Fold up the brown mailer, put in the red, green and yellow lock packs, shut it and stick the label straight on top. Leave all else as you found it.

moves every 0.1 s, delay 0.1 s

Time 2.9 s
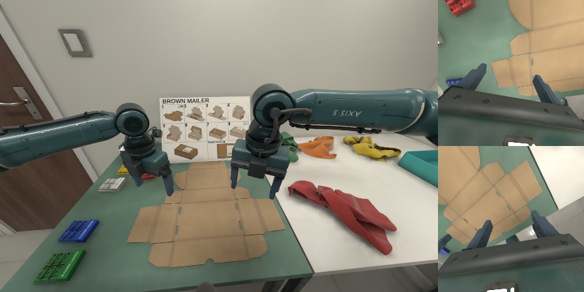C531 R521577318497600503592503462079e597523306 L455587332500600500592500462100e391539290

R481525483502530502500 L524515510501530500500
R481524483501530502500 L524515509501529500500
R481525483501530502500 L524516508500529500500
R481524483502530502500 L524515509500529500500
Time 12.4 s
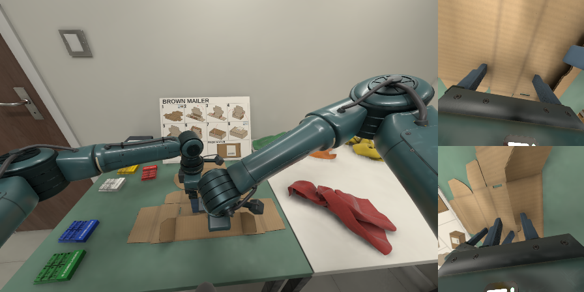C531 R500601322497590543508543410040e568521316 L482608341501600500509500400098e415549306

R502482474 L501512495
R503489470499500500500 L501503496
R504496468496500500500 L500495494500500499500
R510500460486500499500e505498498 L497492482501500493500
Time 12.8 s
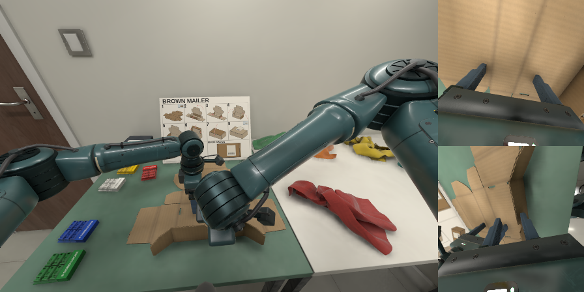C531 R501594310497591541508542409040e567515313 L483608340500600500509500400100e415549306

R517503453477500498500 L494493469502500485500e460503480
R528509458471500498500 L493499464502500482500e453507473
R538515469470500497500 L494504467501500484500e460510473
R545518485477500498500 L497509477500500491500e477512482
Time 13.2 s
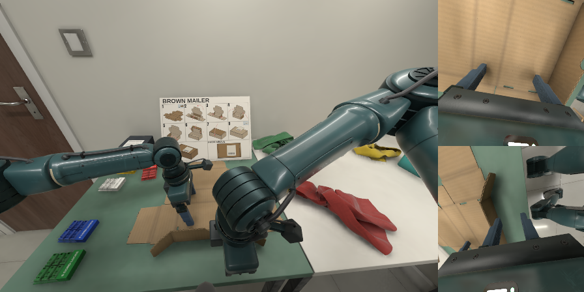C531 R511596293499600509508509401040e576518313 L480605328521598502509501400100e401550299

R546517498485500499508 L499512488
R535512511494500499500 L501513496
R520506521501500500511 L501515497
R508502528505500500500 L501516497
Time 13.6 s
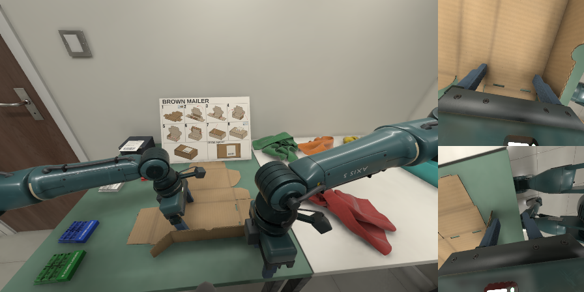C531 R527602293501600491508491401052e598529307 L479608324526597503509500400099e395554294

R502500530505500500500
R496499529505500500500
R492499526504500500500
R485500521503500500500
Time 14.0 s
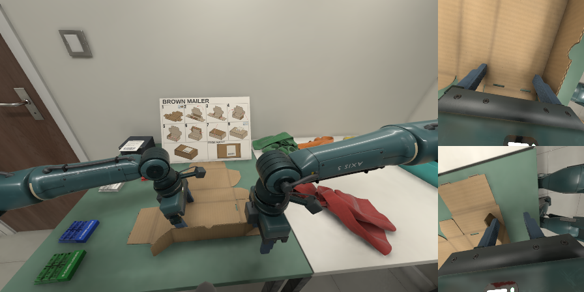C531 R527602305500600498508498400052e600529306 L479608324526597503509500400099e395554294

R478501517
R473502510 L501516497
R470503503500499501480e473497513
R473503498500499501500
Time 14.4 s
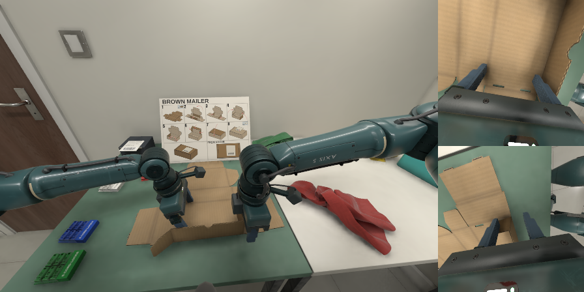C531 R519602310501600500508500400052e593529311 L479608324526597503510500400098e395554294

R479502496500500501460
R485501497500500501466
R490500499 L501516497500501500500
R494500500
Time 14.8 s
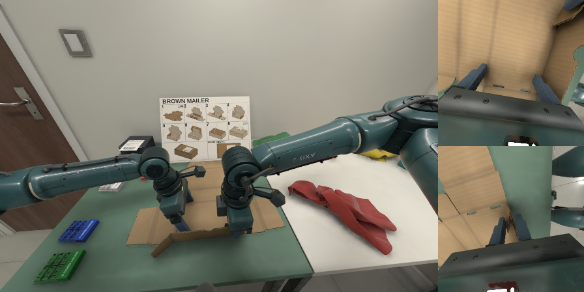C531 R511602309500600501508501400018e584528314 L479607324526597503510500400098e395554294

hold
hold
R499494501499499500521
R499487503499499500540
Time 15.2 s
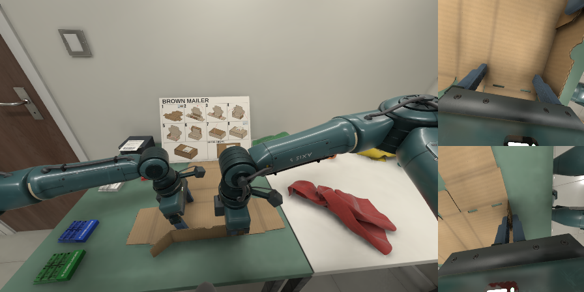C531 R510602309500600501508501400009e582528315 L479607324526596503509500400098e395554294

R501476507499500501540
R505473512499498501535
R510482517500488501500
R515494519501476501500
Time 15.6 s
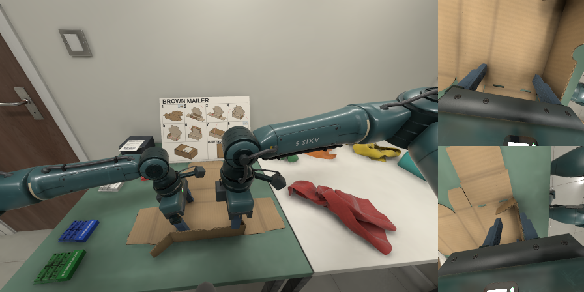C531 R511592313499600501512501401043e585524313 L479607324527596503509500400098e395554294

R517500521501471501500e520505493
R517501522501470501500
R515503522501470501500
R513504521501470501500
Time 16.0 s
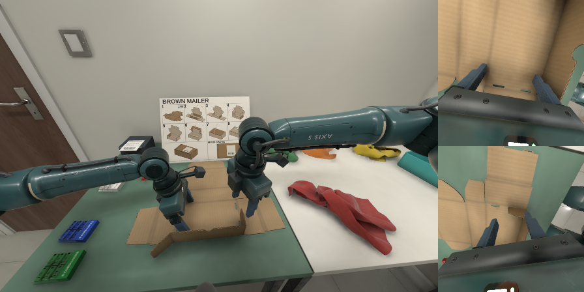C531 R518592322497600502551503414056e593527310 L479607324527596503509500400098e395554294

R510506521501470501500
R508508522501470501500
R505511523501470502500
R503513523501470502500e502509501
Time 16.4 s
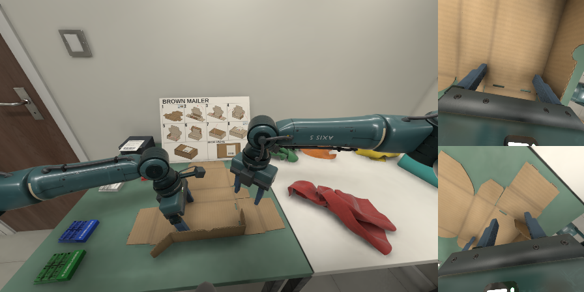C531 R523595331494600501583506445056e597532309 L479607324526596503509500400098e395554294

R502514523502470502500e499508502
R501515523502470501500
R501516523501470501500
R501514521501471502500
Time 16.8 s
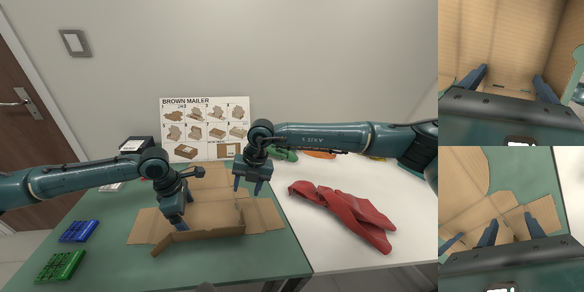C531 R523601341491600500599509486056e597536310 L479607324526596503509500400098e395554294

R501509513501482501500
hold
R499501501500499500500
hold
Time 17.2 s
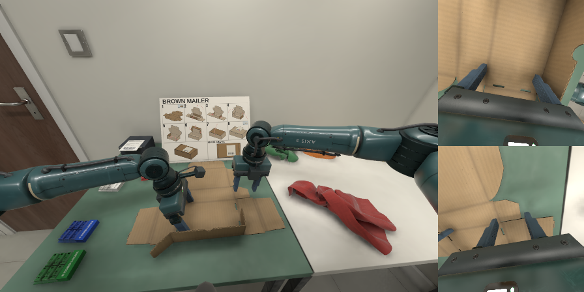C531 R524604345490599499599510508056e595539311 L479607324527596503509500400098e395554294

hold
hold
hold
R500501502
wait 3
R498508502
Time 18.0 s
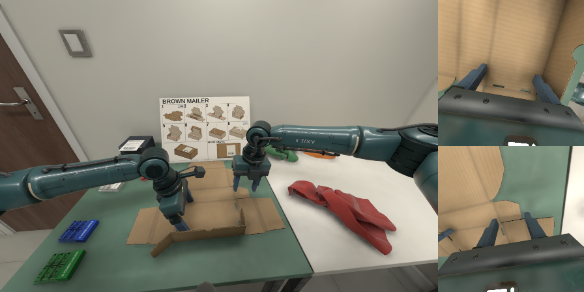C531 R524604345490599499599510508056e595539311 L479607324526596503509500400098e395554294

R496515503500501500500
R497515502
R498511501
R496507500
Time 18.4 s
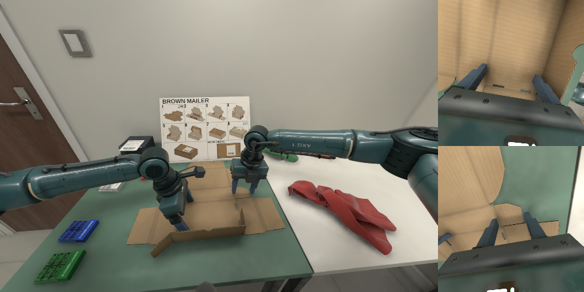C531 R523608346490599499599510507056e594541312 L479607324527596503509500400098e395554294

R494503500
R494500500
R494498500
R493492500
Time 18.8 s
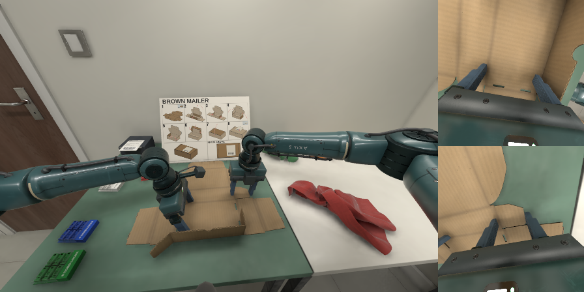C531 R521610346490600499599510507058e592542313 L479607324526596503509500400098e395554294

R493485500
R491482500
R491485499
R498493500
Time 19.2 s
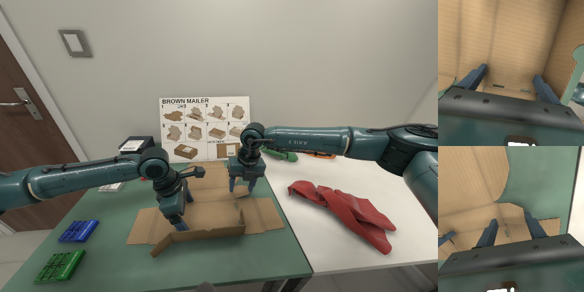C531 R520604346491600499599509507058e591540313 L479607324526596503509500400098e395554294

R507503501
R509513501e509504496
R505518501500500501500e505505498
R498513501500500504500
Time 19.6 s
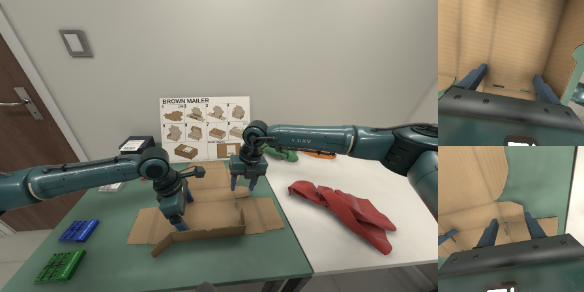C531 R522605346490599499599510507056e593540312 L479607324526596503509500400098e395554294

R493504501499500508500
R493495501499500513500
R492489500499500518500
R490486500498500520500
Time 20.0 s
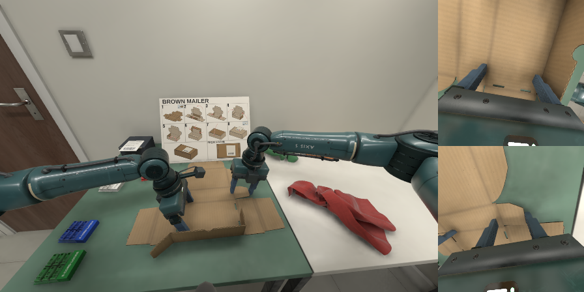C531 R521607346480598499598520507058e597543310 L479608324526596503509500400098e395554294

R488485499498499520500
R484486499499499517500
R483487499499500512487
R483490499499500507500
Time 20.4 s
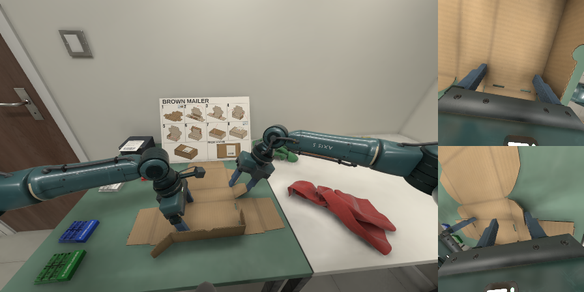C531 R518601345455589497589545507056e604547306 L479608324526596503509500400098e395554294

R484494500500500503477
R484499500
R483503500
R482508500
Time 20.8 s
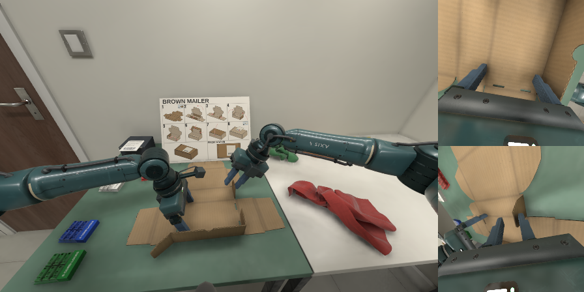C531 R511598345450587497586550506030e602547307 L479608324526596503509500400098e395554294

R481513500e487502508
R485515500e488502507
R489516500
R493515500
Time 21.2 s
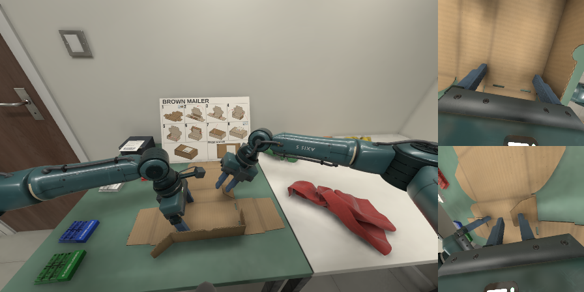C531 R503602344450587497586550507030e596548311 L479608324526596503509500400098e395554294

R497514501
R499509501
hold
hold
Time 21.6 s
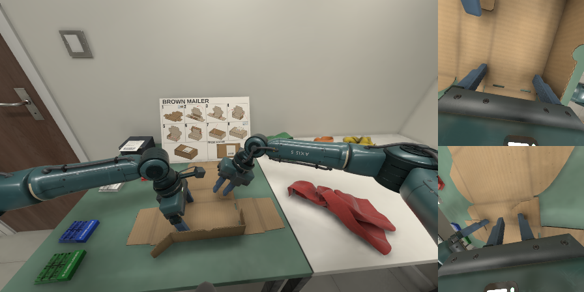C531 R501606344450587497586550506029e595550312 L479608324526596503509500400098e395554294

R504496499
R508487495500500499500 L501512498500500501460
R511485486500498494500 L498492498498500504460
R510489477501497489510 L494469497497500507460
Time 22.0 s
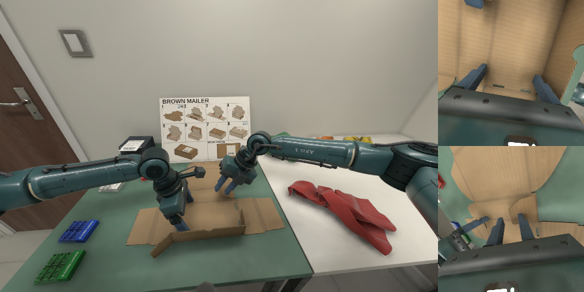C531 R504602342452587497587549507030e596548310 L479607323525597502509500400095e395554294

R507495474501498484500 L488452489497500507460
R504500475502499482500 L484455474496500508460e493471495
R502504478502500481500 L487472458496500508460e493477494
R501507479502500482500 L495489447496500508467e499486498
